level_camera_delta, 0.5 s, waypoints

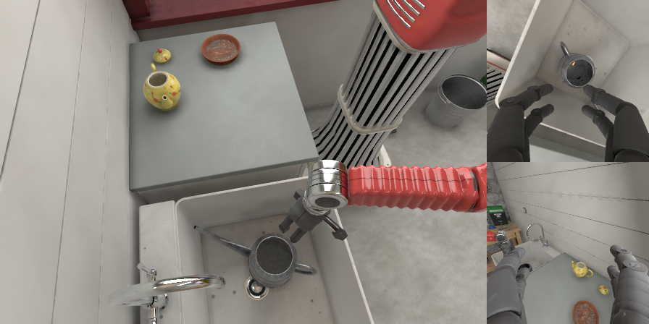R 37 292 858, -61 24 -75, -79 -7 61, 126, tips 18 -74 147, 18 74 147, -18 74 147, -18 -74 147. L 119 737 176, -8 99 -8, -77 -11 -63, 46, tips 18 31 146, 18 -31 146, -18 -30 146, -18 31 146. Camera 1713, -3 90 44, 100 4 0

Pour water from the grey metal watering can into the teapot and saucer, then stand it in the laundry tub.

L498501500500500500501t500500500i500500500m500500500r500500500
